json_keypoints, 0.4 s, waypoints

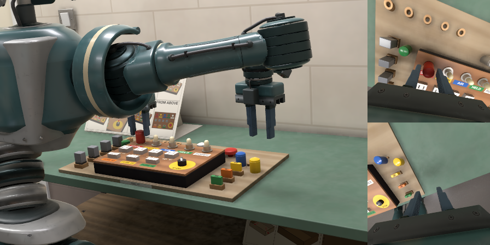R 384 -350 162, -1 -1 -100, -17 -99 1, 40. L 497 120 92, -1 0 -100, 9 -100 0, 39. Base. Camera -730 -902 530, 79 55 -26, 55 -83 -9
{"right": {"points": [385.3, -349.0, 281.7, 389.5, -320.7, 161.4, 379.4, -379.6, 162.0]}, "left": {"points": [497.6, 120.5, 211.7, 499.5, 91.2, 91.7, 494.2, 149.7, 91.8]}, "base": [0.0, 0.0, 0.000]}

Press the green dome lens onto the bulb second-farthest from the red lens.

{"right": {"points": [385.1, -349.2, 282.1, 389.2, -320.4, 161.9, 379.8, -379.4, 162.3]}, "left": {"points": [498.7, 128.5, 257.3, 501.5, 97.4, 137.8, 496.3, 155.9, 136.9]}, "base": [-0.2, -0.2, 0.000]}
